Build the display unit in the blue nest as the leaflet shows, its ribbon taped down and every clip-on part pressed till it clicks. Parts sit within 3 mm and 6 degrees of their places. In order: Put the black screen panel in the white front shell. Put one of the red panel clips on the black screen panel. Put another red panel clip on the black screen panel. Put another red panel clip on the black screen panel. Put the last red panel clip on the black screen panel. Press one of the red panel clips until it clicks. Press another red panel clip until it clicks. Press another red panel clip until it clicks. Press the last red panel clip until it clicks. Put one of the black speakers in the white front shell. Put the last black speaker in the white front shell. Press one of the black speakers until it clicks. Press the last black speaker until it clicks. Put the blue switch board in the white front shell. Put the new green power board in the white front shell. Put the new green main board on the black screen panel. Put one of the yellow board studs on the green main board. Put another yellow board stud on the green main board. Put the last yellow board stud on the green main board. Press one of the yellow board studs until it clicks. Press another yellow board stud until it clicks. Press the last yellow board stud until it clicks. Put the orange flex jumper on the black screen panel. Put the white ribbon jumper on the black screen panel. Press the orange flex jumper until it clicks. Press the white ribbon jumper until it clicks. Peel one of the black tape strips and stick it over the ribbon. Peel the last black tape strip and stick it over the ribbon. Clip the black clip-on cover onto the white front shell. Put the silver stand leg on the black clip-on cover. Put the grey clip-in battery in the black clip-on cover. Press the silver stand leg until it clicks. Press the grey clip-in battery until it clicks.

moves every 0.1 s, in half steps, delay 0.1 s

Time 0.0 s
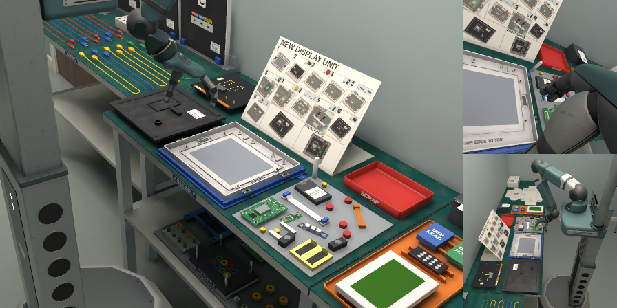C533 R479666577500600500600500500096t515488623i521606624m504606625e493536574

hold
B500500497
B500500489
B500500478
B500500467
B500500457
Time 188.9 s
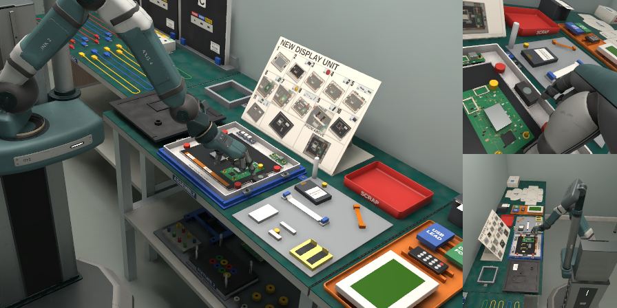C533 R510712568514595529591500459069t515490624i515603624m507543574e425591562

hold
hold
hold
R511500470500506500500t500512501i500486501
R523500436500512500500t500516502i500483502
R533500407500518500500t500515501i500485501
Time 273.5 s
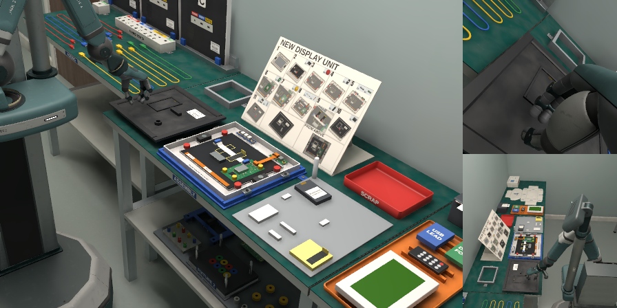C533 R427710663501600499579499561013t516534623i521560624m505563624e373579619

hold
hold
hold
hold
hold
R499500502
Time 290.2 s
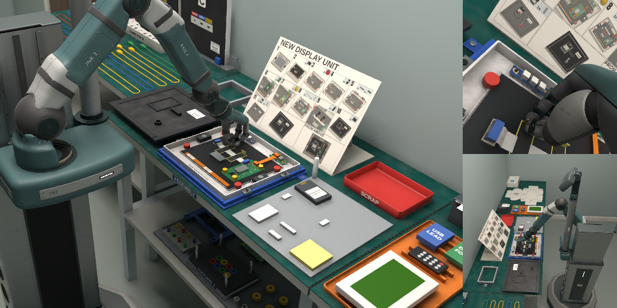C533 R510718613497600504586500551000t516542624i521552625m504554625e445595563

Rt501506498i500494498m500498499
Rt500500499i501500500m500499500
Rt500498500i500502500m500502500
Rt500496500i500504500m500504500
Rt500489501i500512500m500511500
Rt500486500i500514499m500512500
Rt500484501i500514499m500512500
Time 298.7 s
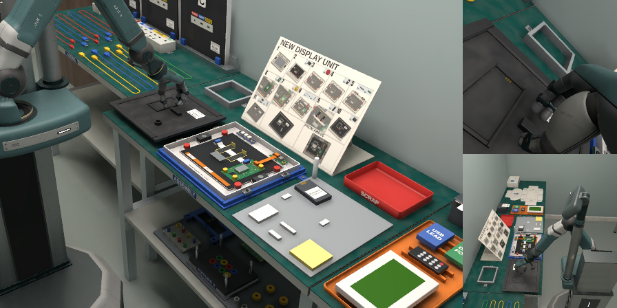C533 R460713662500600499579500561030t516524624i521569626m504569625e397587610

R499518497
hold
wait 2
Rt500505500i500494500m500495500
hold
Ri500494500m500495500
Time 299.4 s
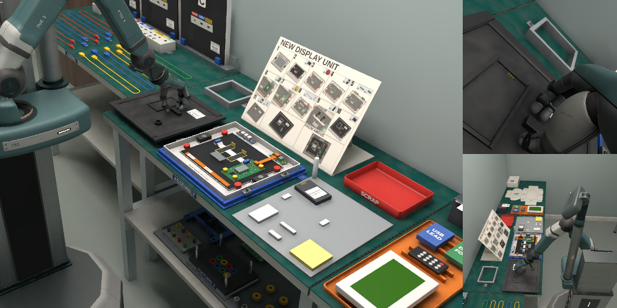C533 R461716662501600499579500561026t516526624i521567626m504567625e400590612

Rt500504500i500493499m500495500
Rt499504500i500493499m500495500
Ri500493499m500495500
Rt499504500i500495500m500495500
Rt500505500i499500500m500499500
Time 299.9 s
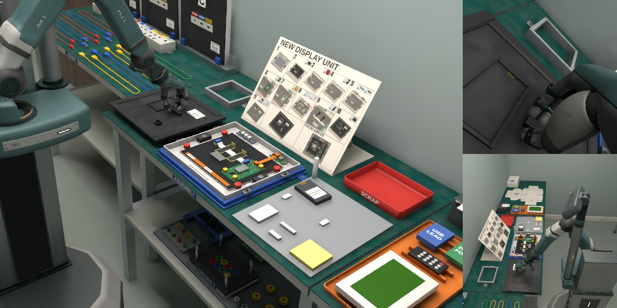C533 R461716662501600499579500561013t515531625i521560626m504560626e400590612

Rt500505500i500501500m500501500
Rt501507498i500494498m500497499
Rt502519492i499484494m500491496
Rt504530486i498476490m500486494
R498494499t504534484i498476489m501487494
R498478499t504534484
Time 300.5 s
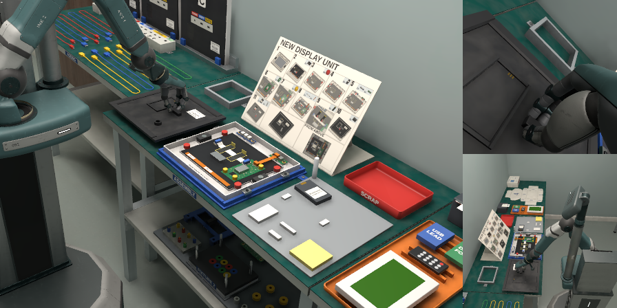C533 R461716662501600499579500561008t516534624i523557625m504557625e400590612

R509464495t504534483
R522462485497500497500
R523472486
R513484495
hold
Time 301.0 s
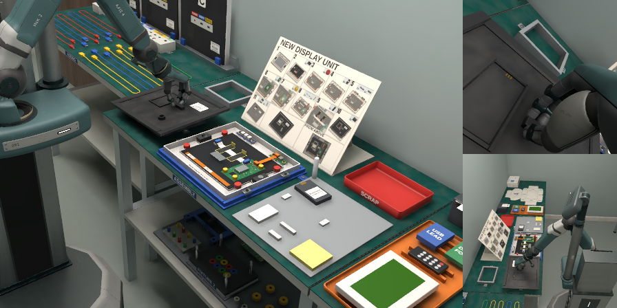C533 R464709659502600498579500561008t515534624i522556625m505557625e398587609

hold
hold
hold
R498498499
B506500500
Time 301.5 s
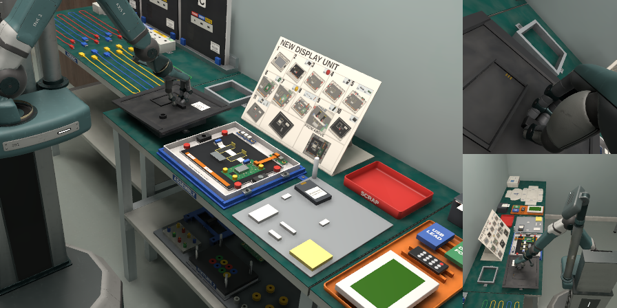C533 R464709659502600498579500561008t515534624i522556625m505557625e398587608

B515500500
B526500500
B536500499
B545500499
B552500498
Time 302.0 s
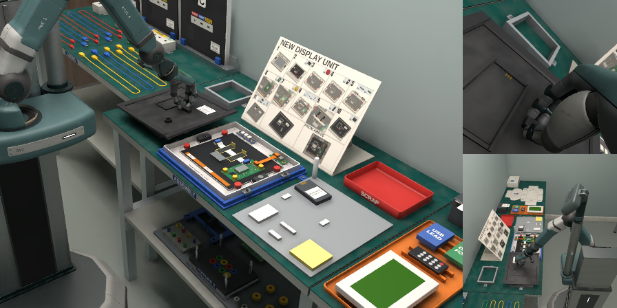C533 R472709649502600498579500561008t515534624i522556625m505557625e407587596

B558500498
B563500498
B566500499
B567500499
B566500499
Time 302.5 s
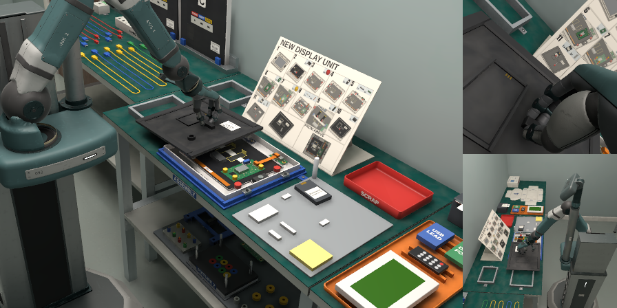C533 R493709622502600498580500560008t515534624i522556625m505557625e429587569

B563500498
B559500498
B553500499
B546500499
B537500499
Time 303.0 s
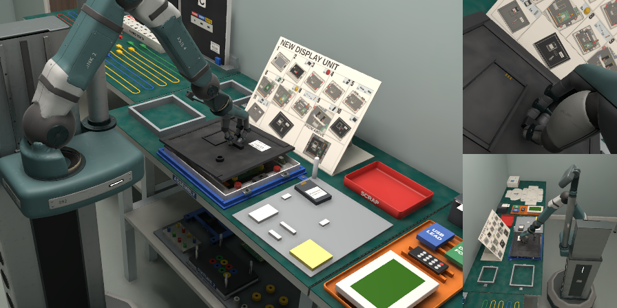C533 R513709596502600498580500560008t515534624i522556625m505557625e448587544

B528500500
B517500500
B507500500
hold
hold
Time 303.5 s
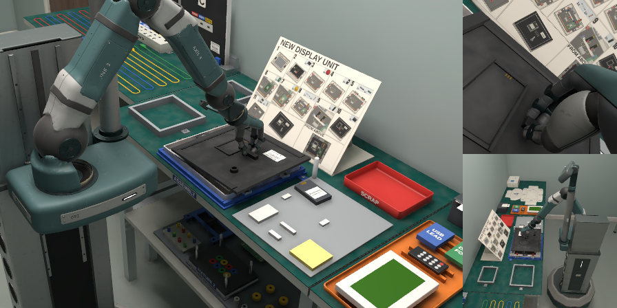C533 R520709587502600498580500560008t515534624i522556625m505557625e453587537

hold
Rt506534483
hold
hold
R487498516503502503500
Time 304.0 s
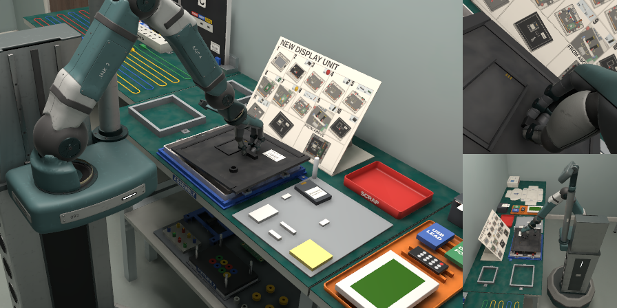C533 R520709587502600498580500560008t516534624i522557625m505557625e453587537

R475498533506502507500
R474498537506502507500
R479500530504502506500
R486500518
R492498508501500503500
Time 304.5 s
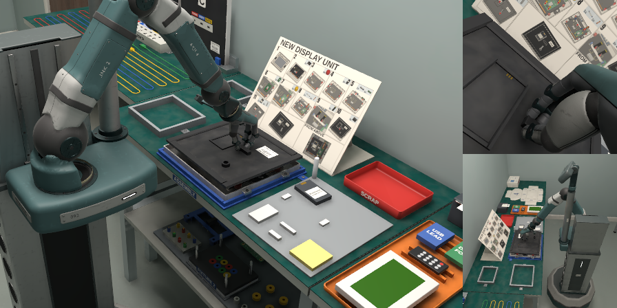C533 R515709594498600501581501559008t516534624i522557625m505557625e451587540

hold
hold
hold
hold
hold
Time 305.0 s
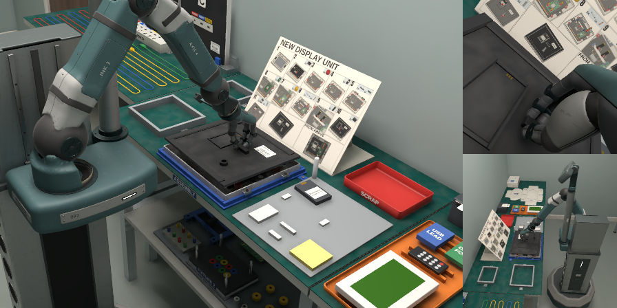C533 R514709595497600501581502558008t516534624i522557625m505557625e451587540

R499498497
hold
R500498500
hold
hold
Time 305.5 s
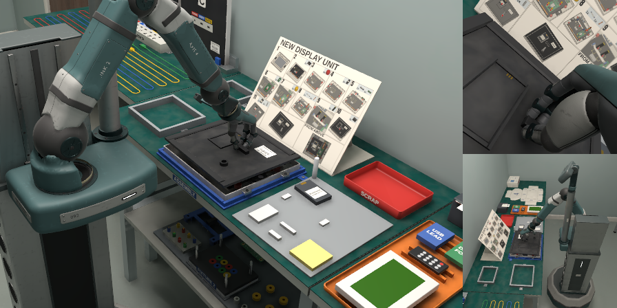C533 R514709595497600501581502558008t516534624i522557625m505557625e451587540

R497508501501498498500
R497518501499496497500
R497524501498496499500
R499522502
R497514501
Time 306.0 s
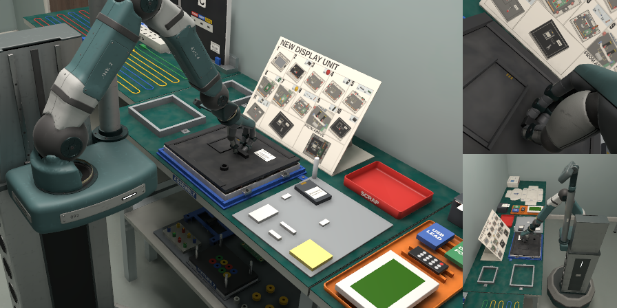C533 R514713595498600500580501560008t516534624i522557625m505557625e453589542

hold
R498504499
hold
R498506499
R496518498
R495530496
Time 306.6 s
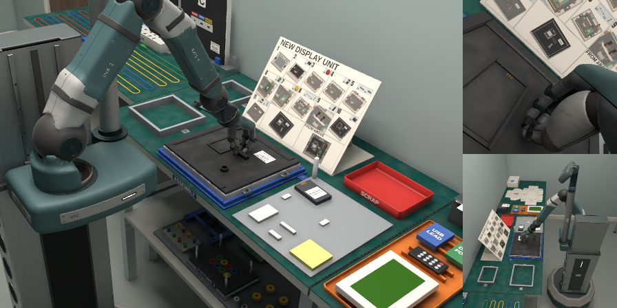C533 R514714595499600501580500560008t516534624i522556625m505557625e454590542

R493538495t504534483
R492544494
R492546494
hold
R492548494
hold
R493542495
R495532496
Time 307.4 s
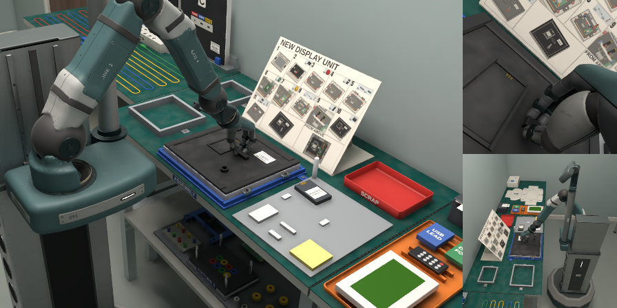C533 R514714595500600502580499560008t516534624i522556625m505557625e454590543

R497512497
R498494499
R498492499
R498492499
hold
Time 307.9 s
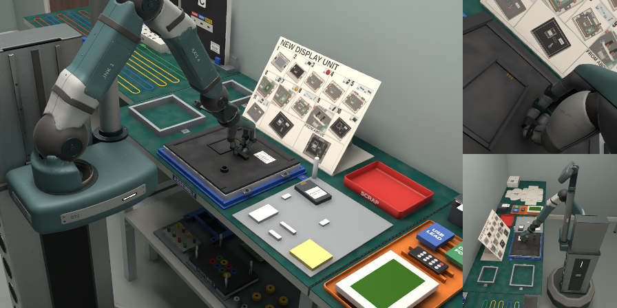C533 R514714595498600501580501560008t516534624i522557625m505557625e454590542

hold
Rt503526489i498483492m500491495
R500492500t501509498i499494498m500497499
Rt500499500i500501500m500501500
R498492499t500497500i500503500m500503500
R498492499t500496500i500505500m500505500
R497494501t500489500i500514500m500513500
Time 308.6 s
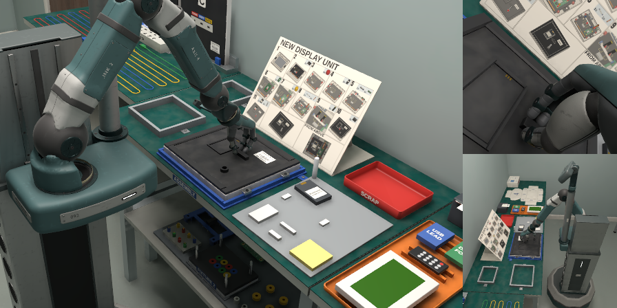C533 R514713595498600501580501560014t516531624i522560625m505560625e453589542

R500482500t500491500i500512500m499511500
R503466499t500494500i500508500m499507500
R519448491500504500500i499502500
R543440481500508500500
R575454471498512499500
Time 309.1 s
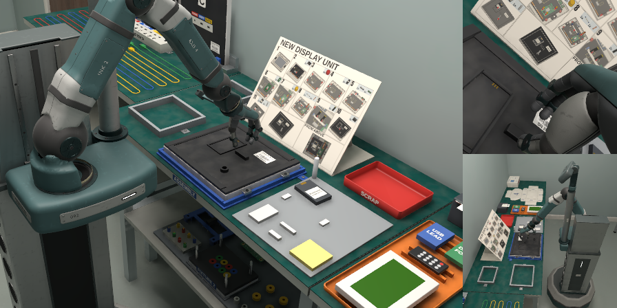C533 R519702593498600501582501558034t515522624i521571626m504571625e450585537

R601476460499516497500
R617492454499518497500
R620498451499518497500
R617500449499516497500
R609500452499514497500
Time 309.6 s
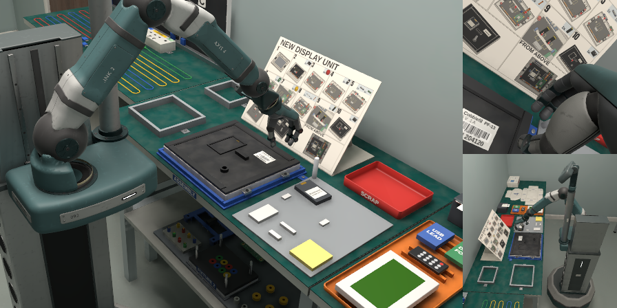C533 R549699582500600500590501544034t515522624i521571626m504571625e462592534

R588500461501512498500
R564500471501508498500
R533500483
R511500494
hold
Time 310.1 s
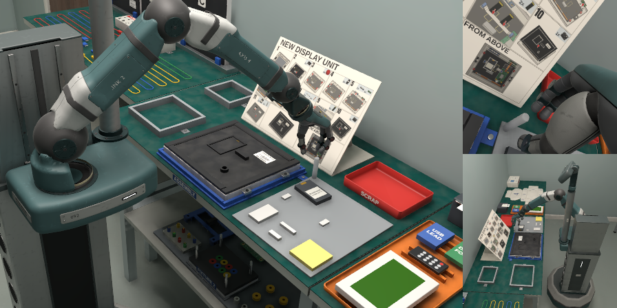C533 R563699576500600500592500538034t515522624i521571626m504571625e470598533

R499500497500500500500
hold
R502502501
R517518511
R530536521
R524540516
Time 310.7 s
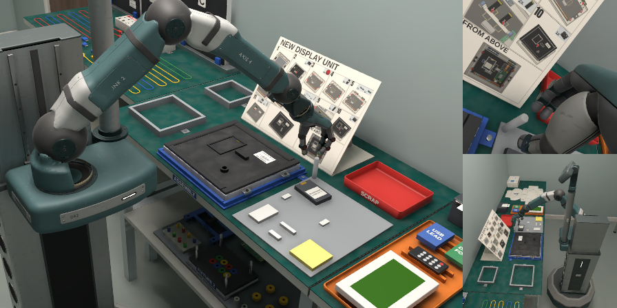C533 R566701577500600500592500539034t515522624i521571626m504571625e473602535

R508532506
R500528500
R500526500
R500518500
hold
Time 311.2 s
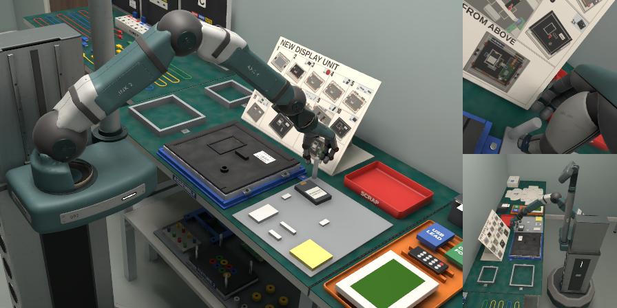C533 R568709578500600500592500539034t515522624i521571626m504571625e476606536

hold
hold
Rt500505500i500494500m500495500
hold
Ri500494500m500495500
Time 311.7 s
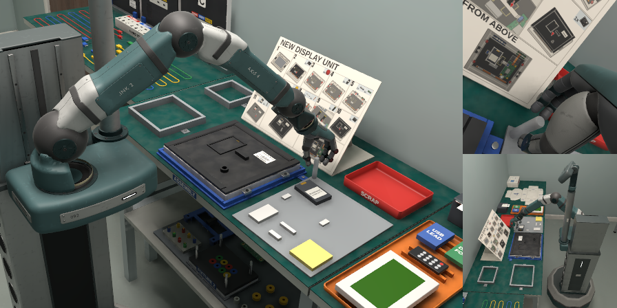C533 R568710578500600500592500539027t515525624i521567626m504567626e476606536

Rt500504500i500494500m500495500
Rt500503500i500494500m500495500
Rt500503500i500494500m500495500
Rt500504500i500494500m500494500
Ri500494500m500494500
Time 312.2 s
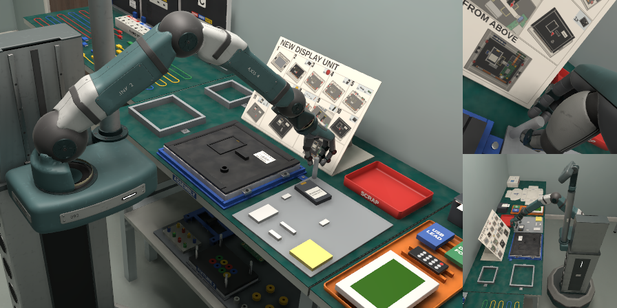C533 R568710578500600500592500539014t516530624i521559626m504560626e476606536

Rt499504500i500493499m500494499
Rt499504500i500493499m500494499
Rt500499500i500499499m500495500
Rt501502499i500498499m500501500
Rt501508498i500496498m500500499
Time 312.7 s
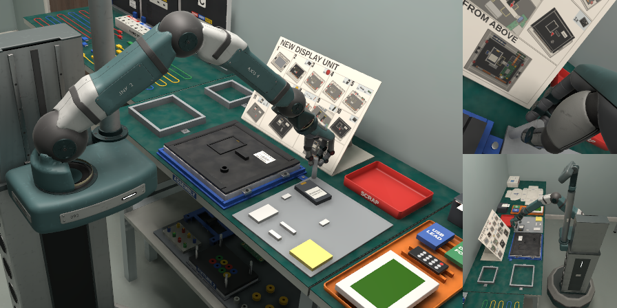C533 R568710578500600500592500539009t515530625i521554625m504554626e476606536

Rt501514496i499493497m500499498
R498496499t501511497i499493498
R498482499m500497499
R497466501t501508498
R486452498500498500500
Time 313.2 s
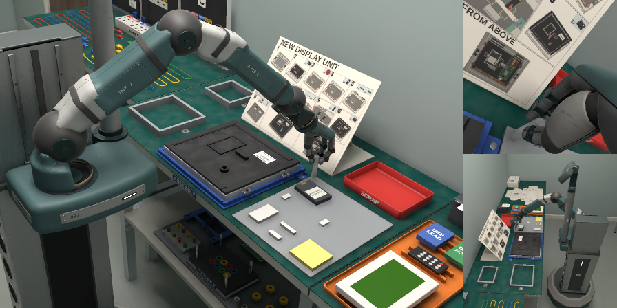C533 R568706578500600500592500539006t515533624i521554626m504555625e475604536

R467446497501498498500t501509497
R433450494502496496500i500493497
R400464491502494496500t501510497
R379482488502492496500i499492497m500496498
R370496489501492498500t501512497i499492497
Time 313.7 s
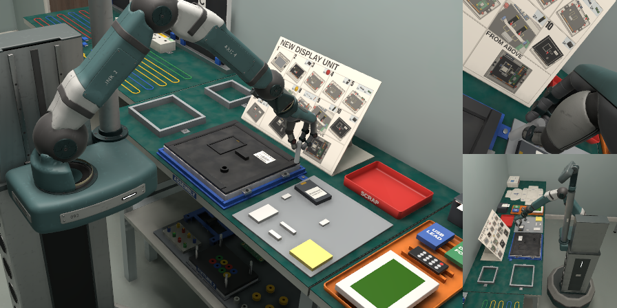C533 R547696576504600501590496543005t515533624i521553625m504555625e459588531

R368500490501490498500
R368500488502490496500m501496498
R370502489503490497500
R380502491503488499500
R403502494500490500500
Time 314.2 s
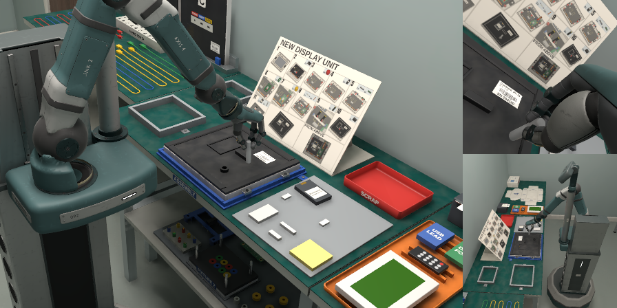C533 R513696573508600504585491551005t515534624i521553625m504555625e438577525

R430500497500492500500
R463500500
hold
R497502503
hold
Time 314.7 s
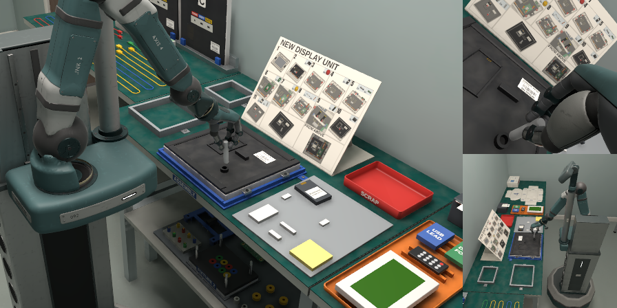C533 R503696573508600504583491554005t515534624i521553625m504555625e433575523

R499502502499500502500
R503514503496502509500
R506526507493502517500
R504520506495502513500
hold
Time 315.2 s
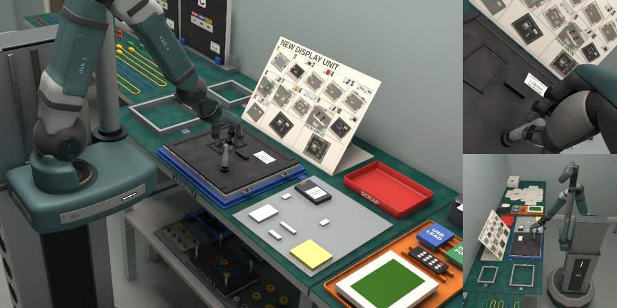C533 R504700574499600501585500553005t515534624i521553625m504555625e437577526

hold
hold
hold
hold
R501500498
R501504498
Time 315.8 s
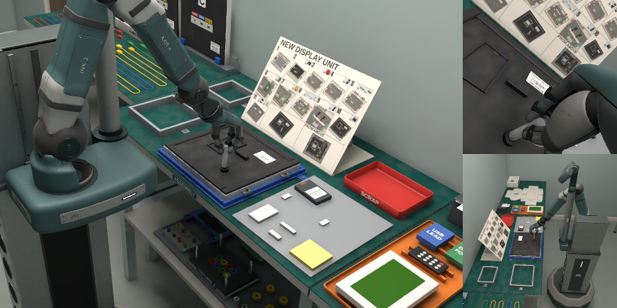C533 R504700574499600501585501553005t515534624i521553625m504555625e437577526

R501508498
R501512498
R500514500500500500500
R500512500
R500508500
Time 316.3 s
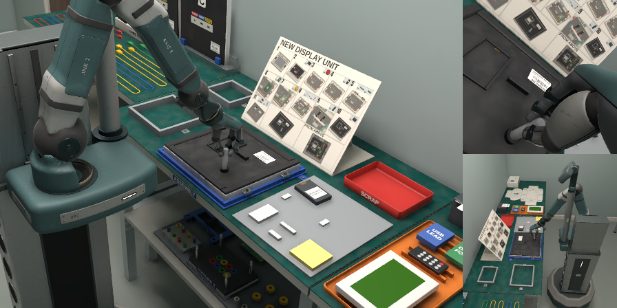C533 R504702573499600501585501553005t515534624i521553625m504555625e439578527

hold
hold
R500502500t501506499i499496499m500497499
Rt500500501i500500501m500499500
Rt500498500i500502500m500502500
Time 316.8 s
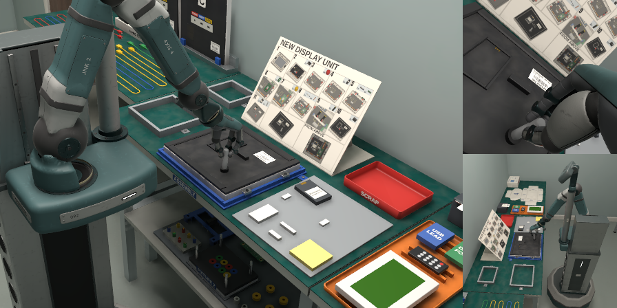C533 R504703573499600501585500553006t515533624i521553626m504555625e439578527

R498502499t500496500i500504500m500505500
R498500499t500492499i500514499m500512500
R500496500t500492499i500515499m500511500
R500488500t500498499i500509499m500507500
R500480500t500501500i500503500m500502500
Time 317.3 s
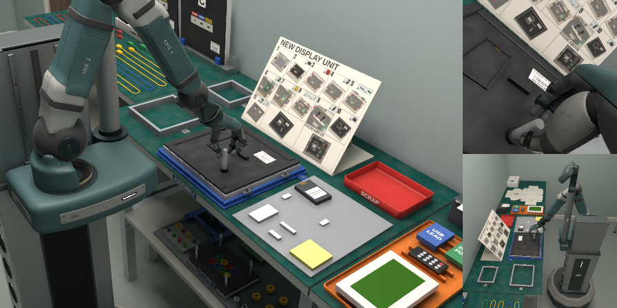C533 R504702573499600500585501553027t515525624i521567625m504567625e438577527

R500468500
R500460500
R501474498i500499500
R501492498
R500500500
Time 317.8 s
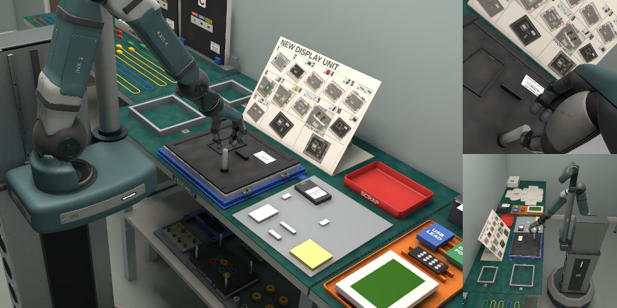C533 R504695573499600500585501553025t515527624i521566625m504567625e434576523

hold
hold
Rt500496501i499506502m500496498
Rt500484503i498519503m501484486
Rt500471501i496531500m501479469
